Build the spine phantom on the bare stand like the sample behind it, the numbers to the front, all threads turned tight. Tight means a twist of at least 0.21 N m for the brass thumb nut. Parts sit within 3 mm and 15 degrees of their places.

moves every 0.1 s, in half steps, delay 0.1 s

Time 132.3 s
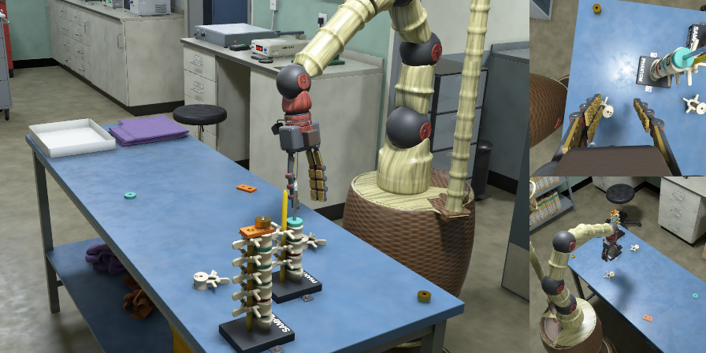C521 R525648605515598485429500429064e584528677

R493514537500424500500
R491514537500426500500
R489516540500426500500
R490522542500428500500
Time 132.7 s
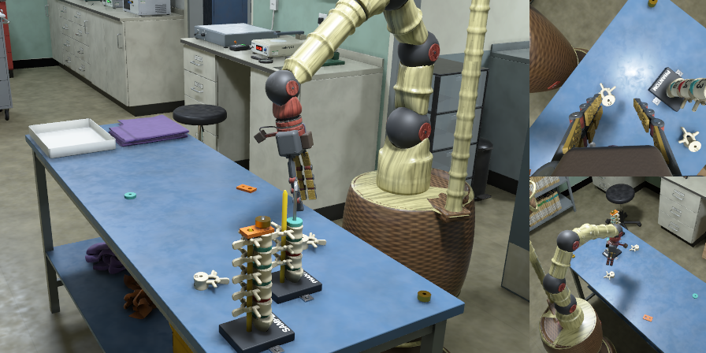C521 R523652612520598495474500403064e579530675

R490550542500444500500
R491578539500466500500
R498588527500484500500
R505576511
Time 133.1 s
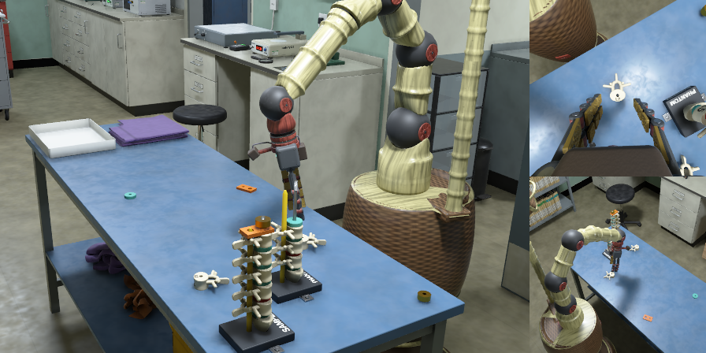C521 R521664620522598502508500400064e574534672

R511562502
R512554499
R512548499
R510540500
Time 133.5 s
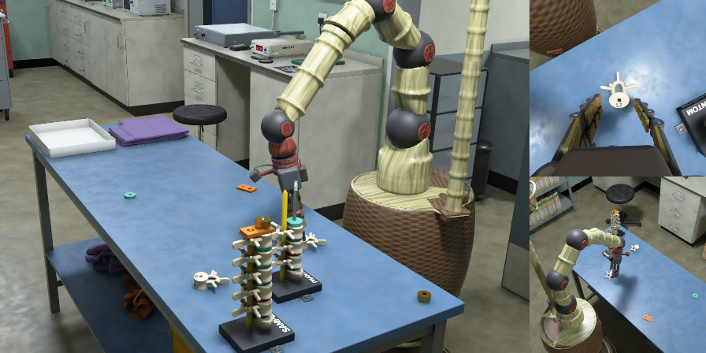C521 R523677620521598502509500400065e569538668

R506524501
Re504516501
R500496502
R503496503
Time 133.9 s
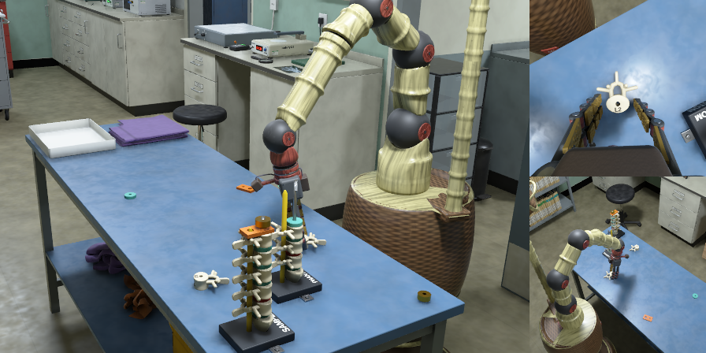C521 R524682619521598502509500400064e567541666

hold
R500496500500500500467
hold
hold
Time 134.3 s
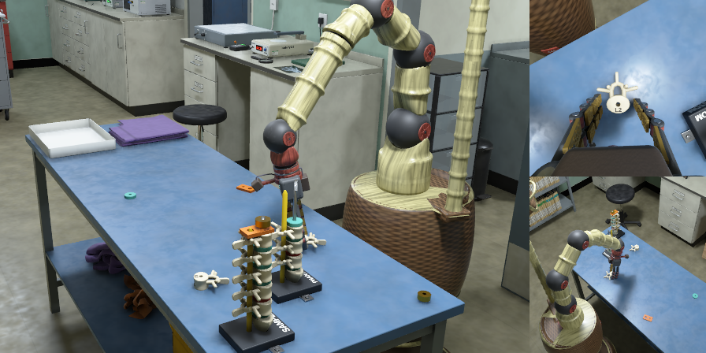C521 R524682620521598502509500400064e568541666

hold
hold
hold
hold
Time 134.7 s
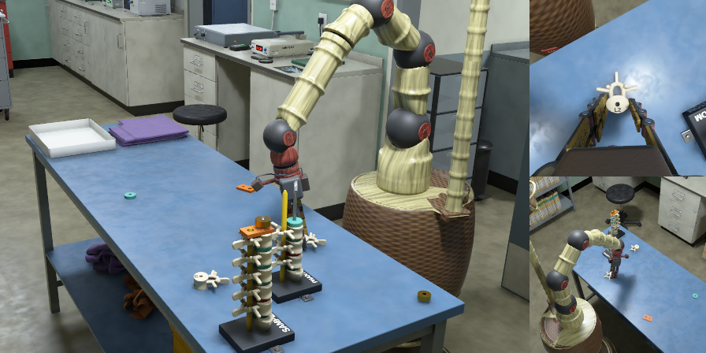C521 R524682620521598502509500400043e568541666

hold
hold
hold
hold
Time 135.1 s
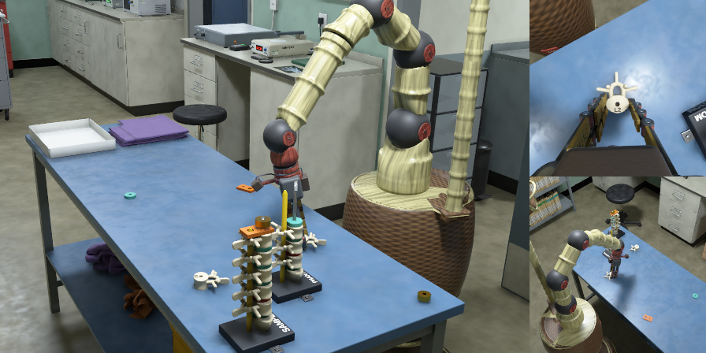C521 R524682620521598502509500400042e568541666

hold
R500470502
R500440502
R500402502499504502500
R505384503500512500500
R502374500500534500500
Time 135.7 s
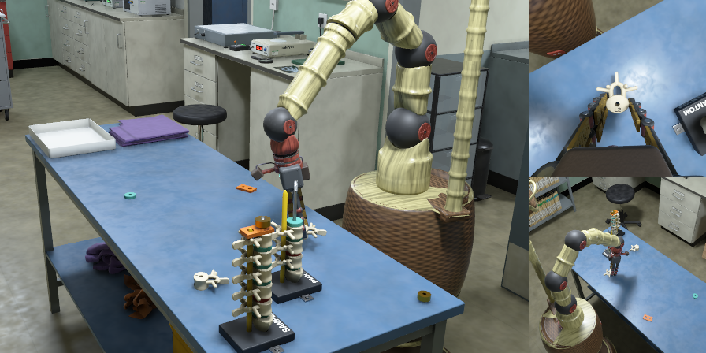C521 R524672619521598502508500400042e572537670

R501380498502558500500
R501386498502574500500
R503388497500578498500
R501390498500578498500
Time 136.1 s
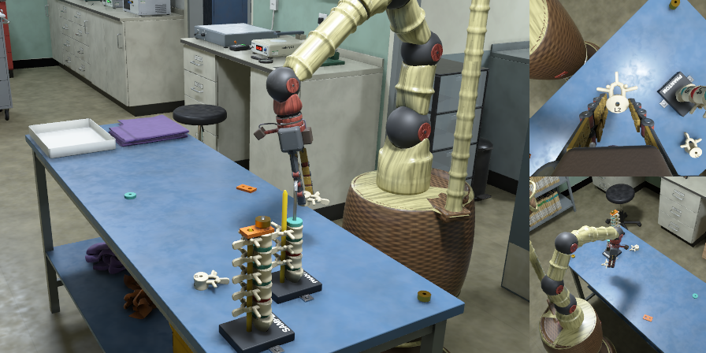C521 R524648619519598495474500403042e583529679

R501394496500576500500
R500402492502576500500
R500408482500576500500
R498412467500576500500
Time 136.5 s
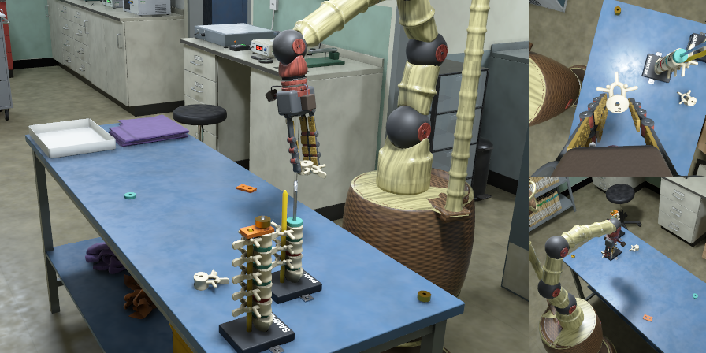C521 R524627618514598485428500430042e593524688

R495416454500572500500
R494430442500570500500
R493448436500572500500
R492464434498574500500
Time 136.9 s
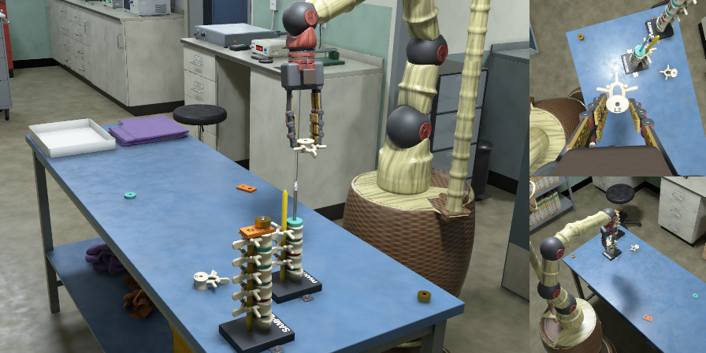C521 R523612609505598481404500474042e597522690

R493476436498576500500
R493486436498578500500
R492490432498578500500
R490498426499578502500
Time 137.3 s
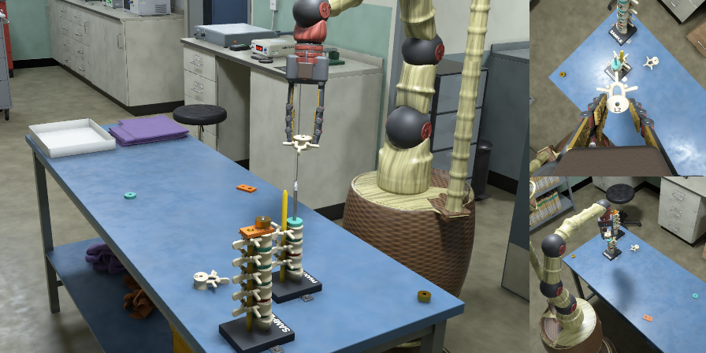C521 R521607595495598481403500526042e595522685

R489500422499576502500
R489502422498574500500
R491502428498568500500
R493502438498550500500
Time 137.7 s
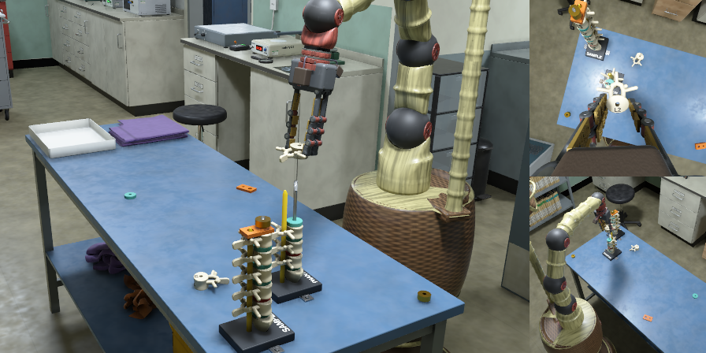C521 R519607579485598486429499571042e589525674

R496500451498528500500
R500498473498512500500
R500496492
hold
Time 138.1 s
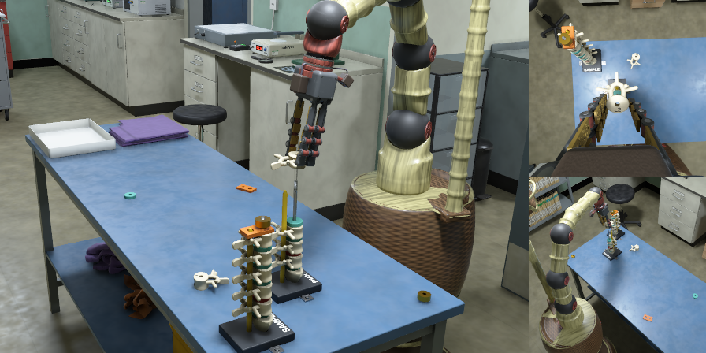C521 R518608568482598490449500586042e585527665

hold
hold
R500514502
R501530504500498500500
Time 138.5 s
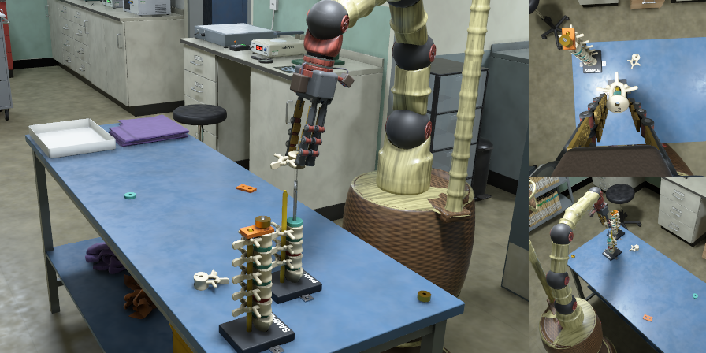C521 R518608568482598490449500586042e585527665

R501536504
R501528504
R503518503
R503512503
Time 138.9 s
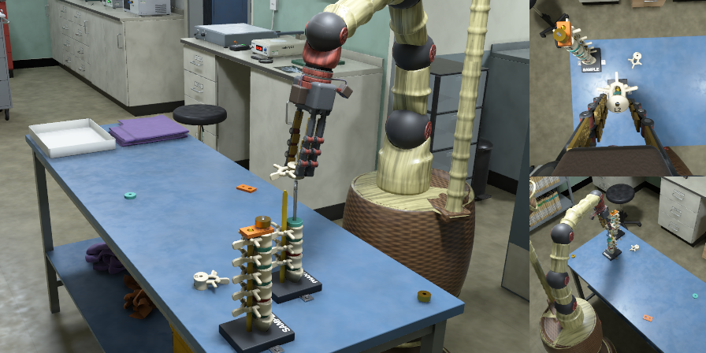C521 R518614568482598490448500586042e585528664

R502508501
R501508504
R501504504
hold
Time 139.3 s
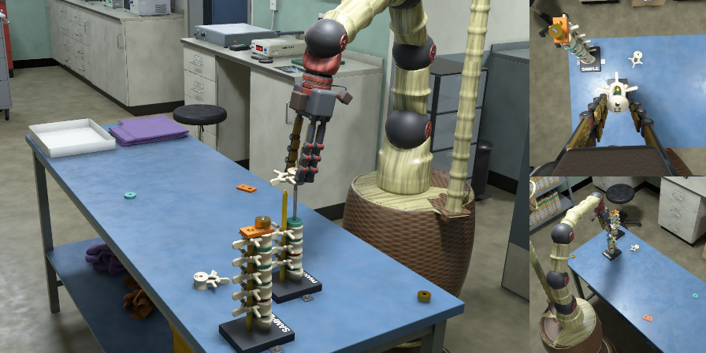C521 R518618568482598490448500586042e585529664

hold
R503520503
R503544503
R501566504
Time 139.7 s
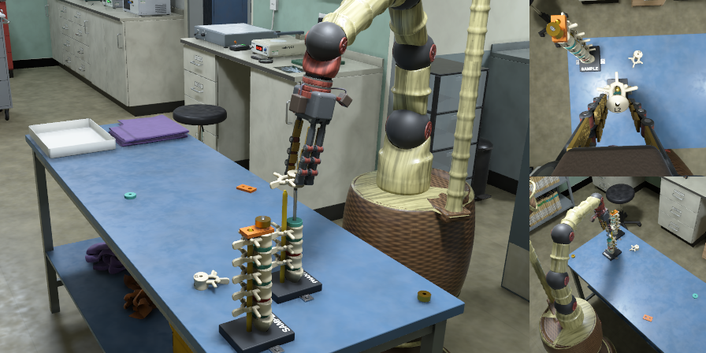C521 R518620568483598490448500586042e585529664

R500566502
R501566504
R503558503
R502542501
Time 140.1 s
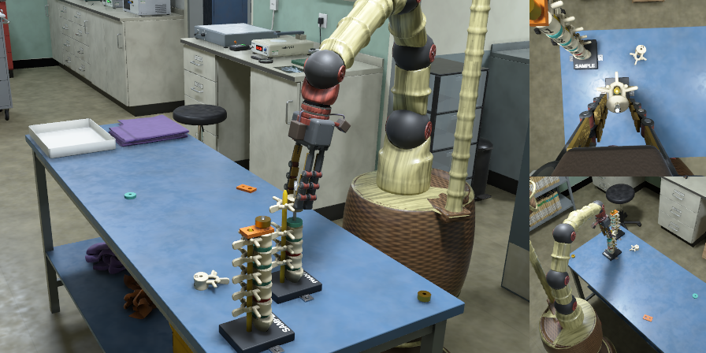C521 R518634568482598490448500585042e583531661

R502526501
hold
R501500504
hold
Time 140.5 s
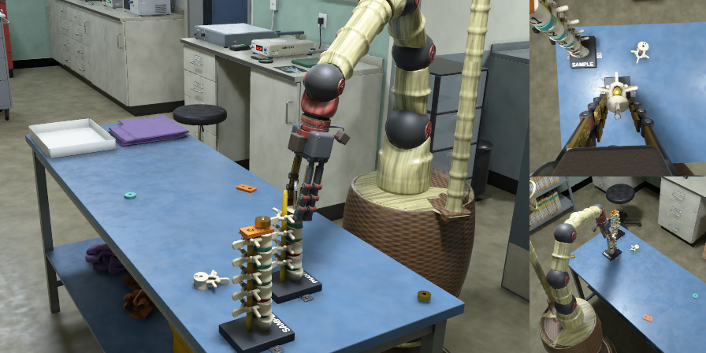C521 R518640568482598489448500586042e582533659

hold
hold
R502498501500500500514
hold
hold
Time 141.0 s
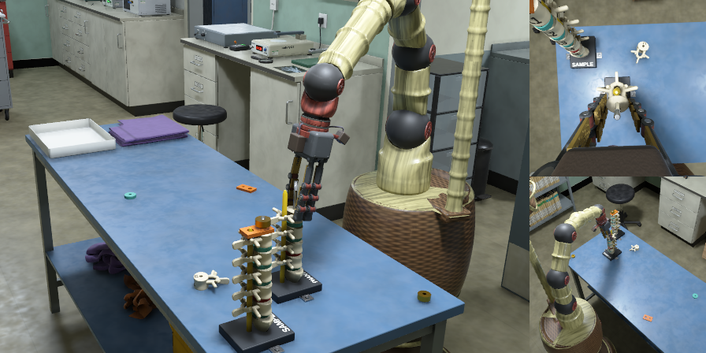C521 R518640568482598489448500586042e582533659

hold
R501496504
R501494504
hold
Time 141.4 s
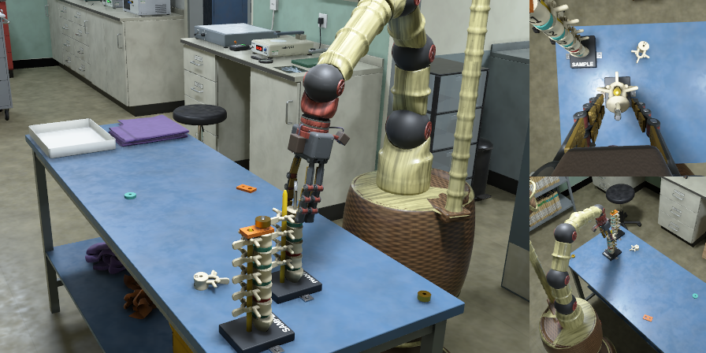C521 R518640568483598489448500586057e582533659

hold
hold
R522490515
R548480529
R582468548
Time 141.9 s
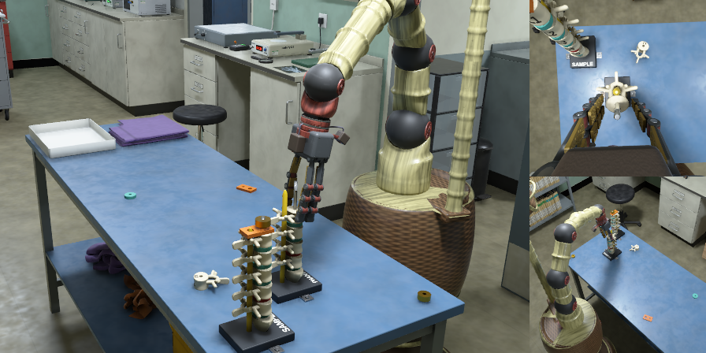C521 R519640569483598489448500586057e582532660

R598462563
R591464585
R565470604
R500486611
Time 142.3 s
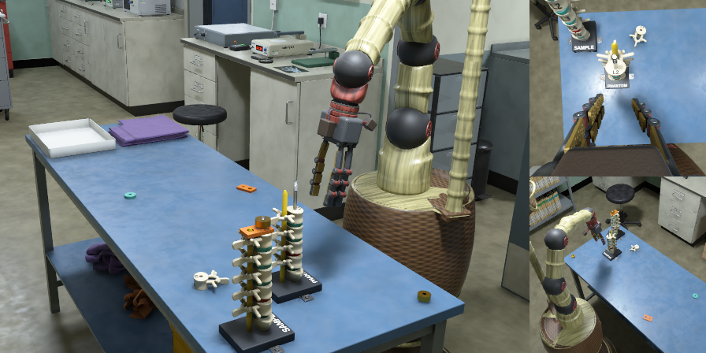C521 R536633581482598489448500585057e594526675

R440502609
R399516601
R391520595
R389520593
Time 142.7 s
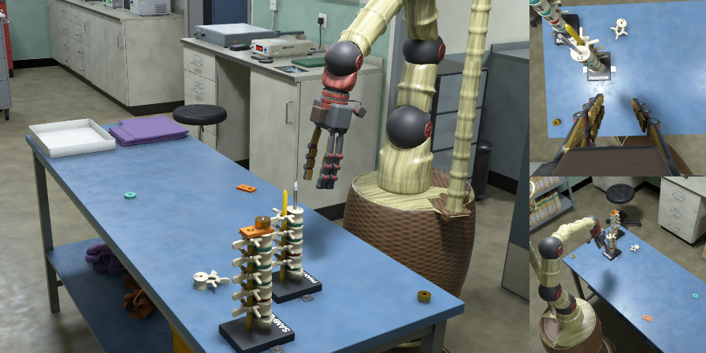C521 R528633602483598488448501585057e598524687

R389518593
R389518593
R387516594
R387518594
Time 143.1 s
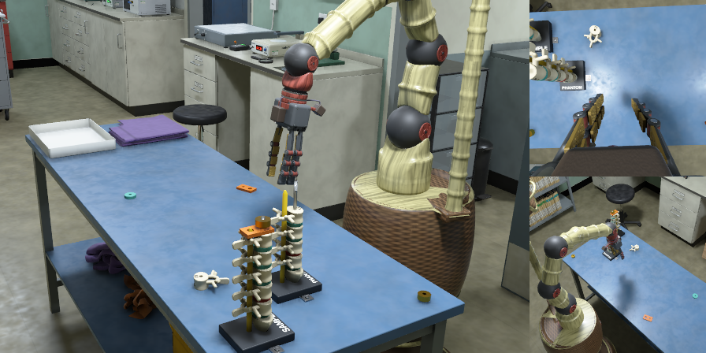C521 R506638619483598489448501585057e592525687

R385518594
R387518594500502502500
R387516594
R388518596
